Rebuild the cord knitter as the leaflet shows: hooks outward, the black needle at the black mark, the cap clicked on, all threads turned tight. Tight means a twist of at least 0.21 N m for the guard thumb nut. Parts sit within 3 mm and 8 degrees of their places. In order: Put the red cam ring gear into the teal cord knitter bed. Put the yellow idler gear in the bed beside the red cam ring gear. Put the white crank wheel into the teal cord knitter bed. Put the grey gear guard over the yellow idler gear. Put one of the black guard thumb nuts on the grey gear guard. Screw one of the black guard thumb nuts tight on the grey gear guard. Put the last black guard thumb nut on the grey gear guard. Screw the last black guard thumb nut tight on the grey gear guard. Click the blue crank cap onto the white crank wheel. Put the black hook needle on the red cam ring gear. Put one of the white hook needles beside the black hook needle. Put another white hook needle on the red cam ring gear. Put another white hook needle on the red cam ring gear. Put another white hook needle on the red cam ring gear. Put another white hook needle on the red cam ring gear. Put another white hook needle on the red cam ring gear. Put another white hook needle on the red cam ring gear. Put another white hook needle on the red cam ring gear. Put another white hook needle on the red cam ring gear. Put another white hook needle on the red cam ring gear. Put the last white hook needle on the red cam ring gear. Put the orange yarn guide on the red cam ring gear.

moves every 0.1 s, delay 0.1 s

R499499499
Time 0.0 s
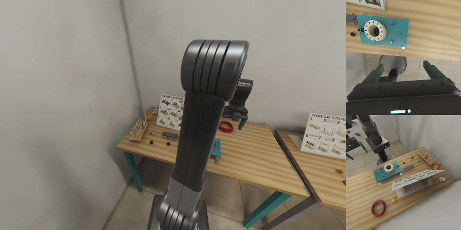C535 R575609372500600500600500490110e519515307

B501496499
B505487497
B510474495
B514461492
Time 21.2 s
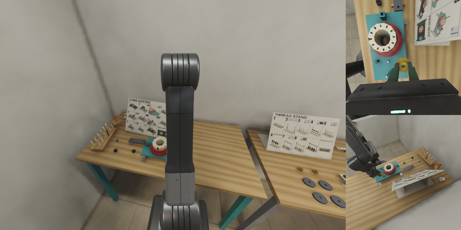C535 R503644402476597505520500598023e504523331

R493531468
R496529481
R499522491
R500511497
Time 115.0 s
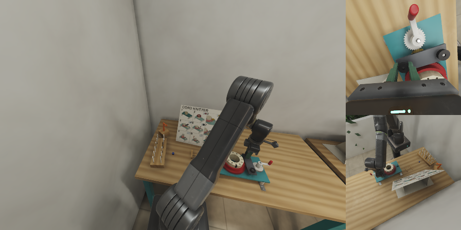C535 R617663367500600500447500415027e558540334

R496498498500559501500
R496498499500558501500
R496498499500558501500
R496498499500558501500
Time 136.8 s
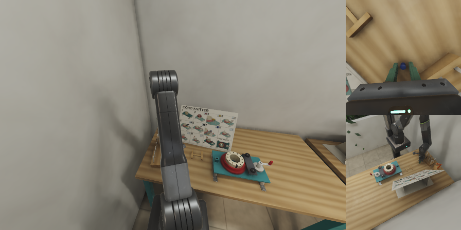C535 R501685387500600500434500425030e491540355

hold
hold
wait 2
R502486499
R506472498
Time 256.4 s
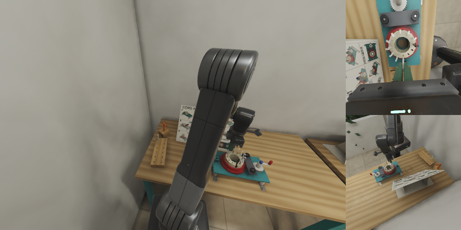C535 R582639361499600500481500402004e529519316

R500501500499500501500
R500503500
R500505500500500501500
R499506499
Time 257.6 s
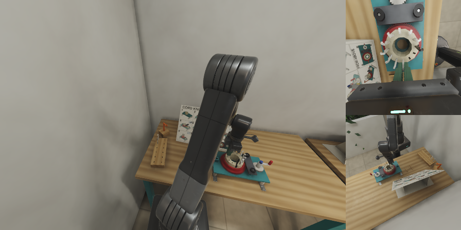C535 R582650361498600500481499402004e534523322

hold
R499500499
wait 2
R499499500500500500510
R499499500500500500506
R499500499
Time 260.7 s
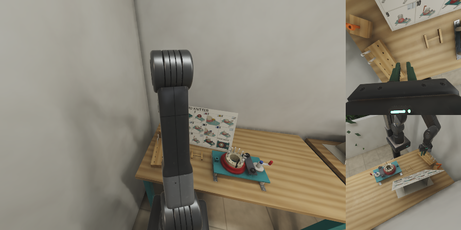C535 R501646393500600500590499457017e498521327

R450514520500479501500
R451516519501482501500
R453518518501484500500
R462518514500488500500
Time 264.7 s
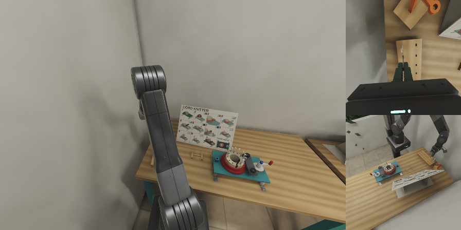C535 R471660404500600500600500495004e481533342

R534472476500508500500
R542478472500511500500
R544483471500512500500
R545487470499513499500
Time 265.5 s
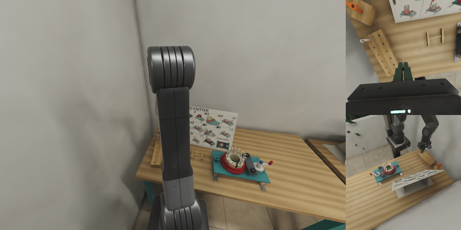C535 R503643384499600500593501464004e499518319

R545491470499518499500
R546491470499518499500
R546491471500517499500
R547491473500517499500
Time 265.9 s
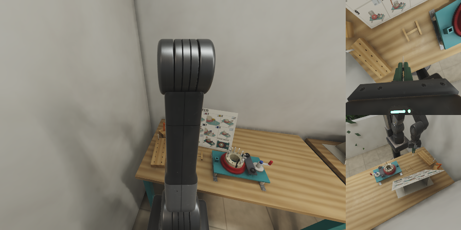C535 R522639371499600500581501441004e506515308

R548491474499518499500
R549491476499518499500
R550491479499517499500
R551491483500515499500
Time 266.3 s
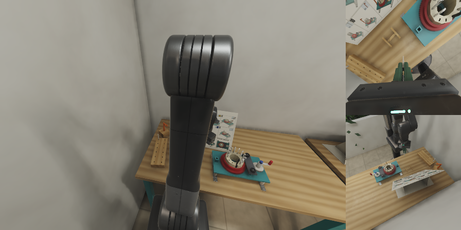C535 R542635360499600500563501423004e510513301

R553492487500514499500
R554493493499514500500
R554495499499513500500
R551504501500510499500
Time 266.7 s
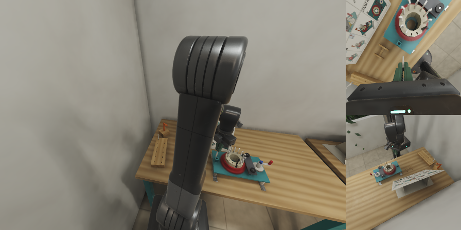C535 R564632355499600500545501411004e516514303

R544513501500508499500
R529518501500506499500
R513518502
R503511501500501499500
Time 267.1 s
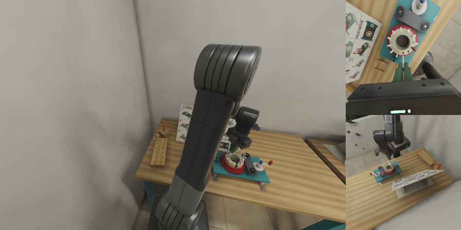C535 R582636355499600500533500406004e527518311

R500504500
hold
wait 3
R498500500
hold
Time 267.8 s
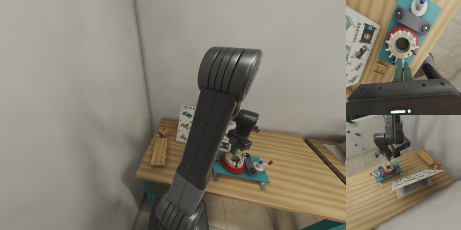C535 R583639355499600500532500405004e529519313

R498500500
hold
hold
R499500500
R499502499
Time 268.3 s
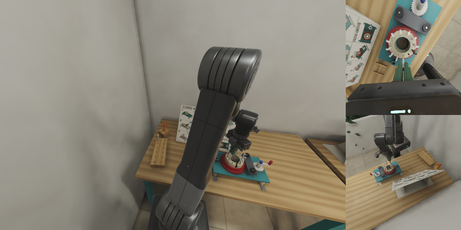C535 R583639355499600500532500405004e529519313

R499504499
R499506500
R499509500
R499512499
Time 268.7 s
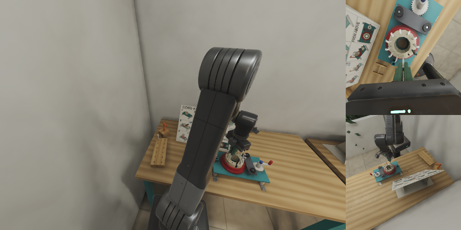C535 R583641355499600500532500405004e529519314

R499513499
R499513500
R499513500
R499513499
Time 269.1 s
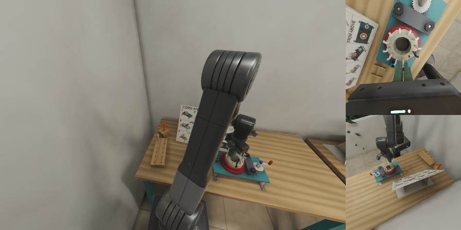C535 R583647355499600500532500405004e532521317

R499509499
R499505500
hold
hold
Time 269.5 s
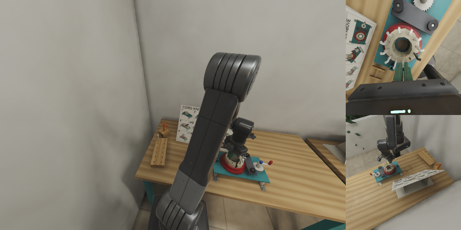C535 R583651355499600500532500405004e534522320

hold
R499500499500500500510
R499500499500500500506
hold
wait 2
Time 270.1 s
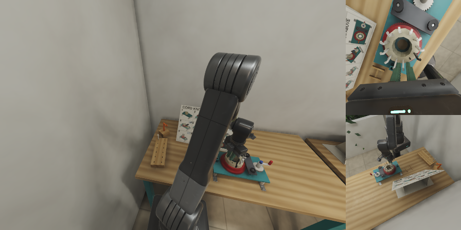C535 R583651355499600500532500405014e534522320

hold
R500493500
R499481500
R497470501500499500507
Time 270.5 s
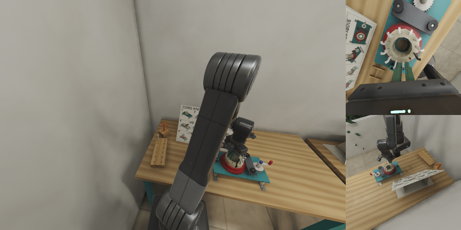C535 R583650355499600500532500405009e533522319

R493462503500498500500
R482463508500496500500
R469470515500493500500
R458482521500491500500
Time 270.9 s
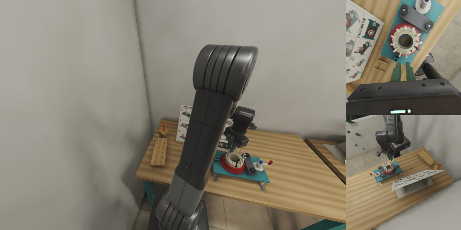C535 R578635358500600500537500407017e525517312

R453493524500489500500
R452501525500487500500
R452506525500486500500
R452509525500485501500
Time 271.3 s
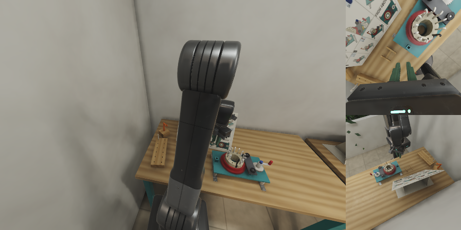C535 R558632368500600499552499415016e517516309

R453511525500484501500
R453512525501483501500
R453512525501483501500
R453512525501483501500
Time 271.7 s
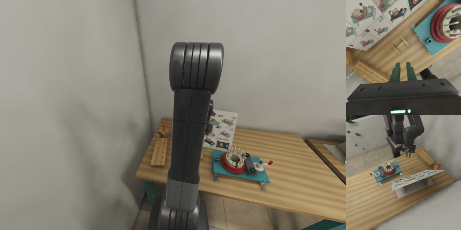C535 R538637379500600499571500429016e511516314

R453512525500483500500
R453512525500482500500
R452512524501482501500
R453511525501483501500
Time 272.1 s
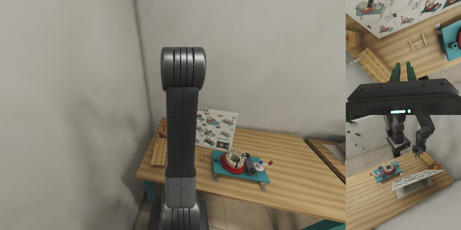C535 R519642389501600499586499450016e505519323

R453511525500484501500
R453512525500484501500
R453512524501485501500
R454512524501486500500
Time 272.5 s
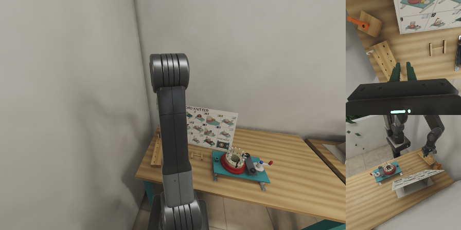C535 R498646400500600499596500472016e497524332

R454513524500487500500
R456515523500489501500
R459516522501491501500
R467516517501493501500
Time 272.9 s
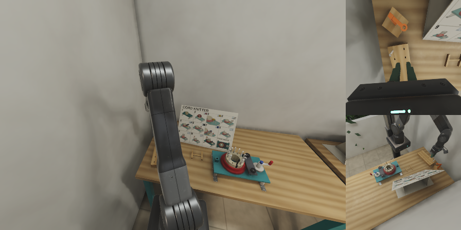C535 R479653410500600499599500489016e487530341

R478515511501495501500
R489511505
R496504502500499500500
hold
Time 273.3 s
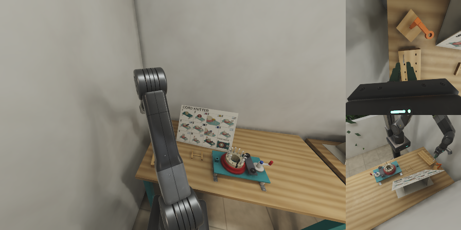C535 R471658415500600500600500495016e480536347

hold
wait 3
R502499498
R503499498
hold
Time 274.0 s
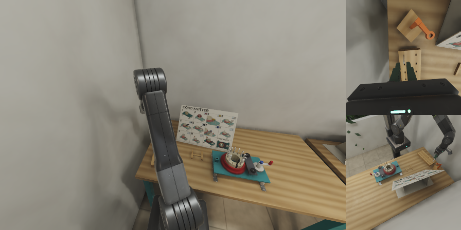C535 R471658415500600500600500495016e480537347

hold
hold
R500509499
R500517499501501501500
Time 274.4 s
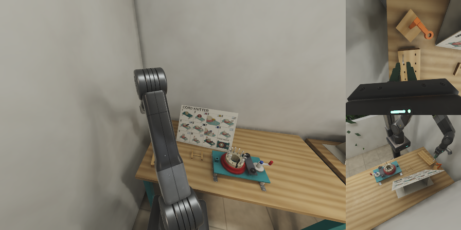C535 R471658415500600500600500495016e480536347

R500519499
R501514499
R501511499
R501507499
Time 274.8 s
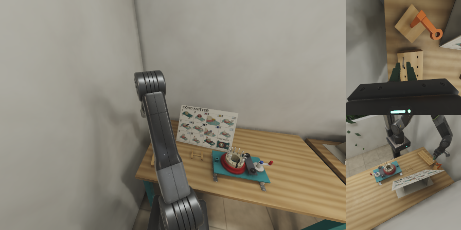C535 R471666415499600500600501494016e479540351

R501505499
R500504499
hold
hold
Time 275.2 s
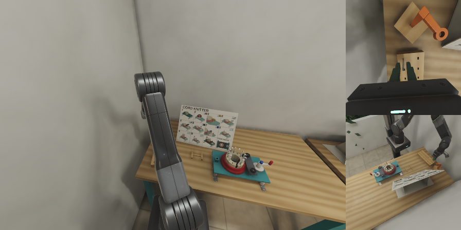C535 R471669415499600500600501494016e478541352

R501499499500500500484
hold
hold
hold
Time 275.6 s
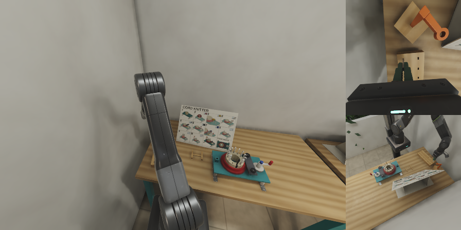C535 R471669415500600500600500494004e478541352

hold
hold
R501487499
R502473498
R506463496
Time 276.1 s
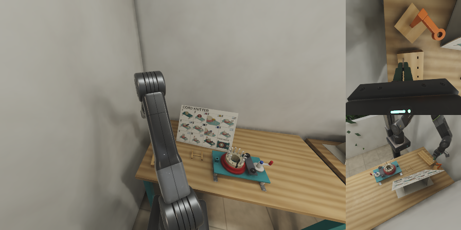C535 R471665414500600500600500494004e479540351

R512460493500501500500
R523461486500503500500
R534465480500504500500
R542470476500505500500
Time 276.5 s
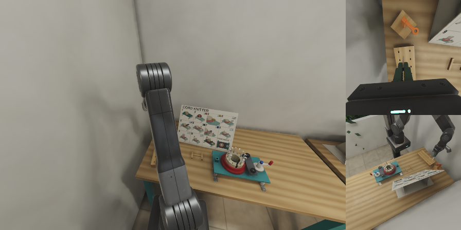C535 R478649411499600501600501492004e485531342

R545473475500505500500
R546476474499506499500
R546478473499507499500
R546479473500508499500
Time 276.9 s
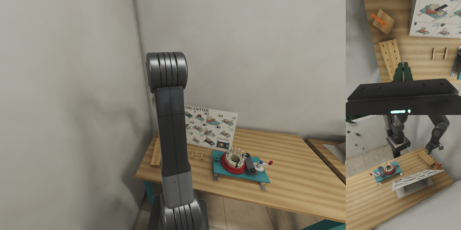C535 R497638400499600500599501483004e495522329

R546480473500508500500
R546480473499508500500
R547480473499508499500
R547480474500509499500
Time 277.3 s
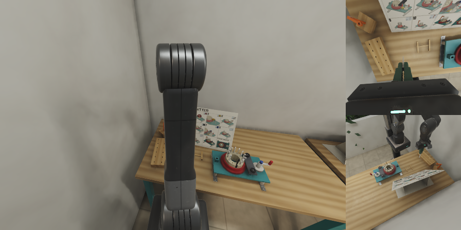C535 R516630389499600500596501472004e503517317

R546480473500509499500
R546479473500509499500
R546479474499509499500
R547480474499509500500
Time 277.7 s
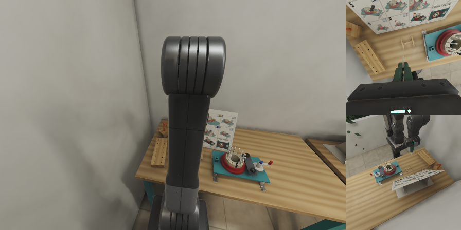C535 R536621378500600501591501459004e508514305

R547480474500508500500
R547480474500508499500
R546481474499508499500
R547485474499508499500
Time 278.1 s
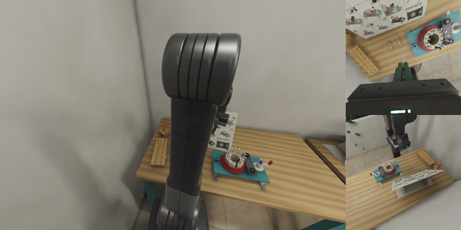C535 R556613367499600501586501448004e510513298

R548490473499508499500
R548502474500507499500
R545516476500506499500
R536532480499505499500
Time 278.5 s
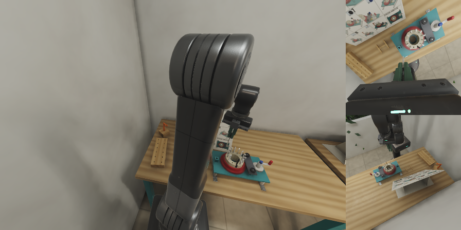C535 R576611356499600501580501440004e514513297

R527544485499504499500
R517550491500503499500
R509549495500502500500
R503540498500502500500
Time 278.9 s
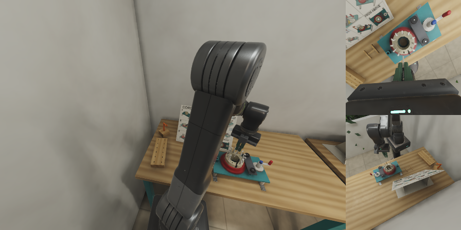C535 R585627351500600500576500435004e524516305

R501527500
R499513500
R499504499
hold
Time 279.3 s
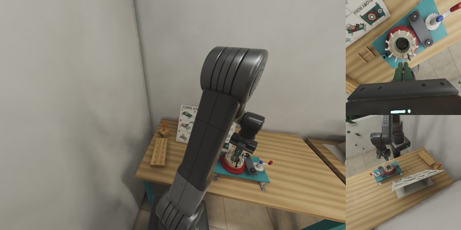C535 R586640350500600500575500434004e530518311

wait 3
R498500501
R497500501
hold
hold
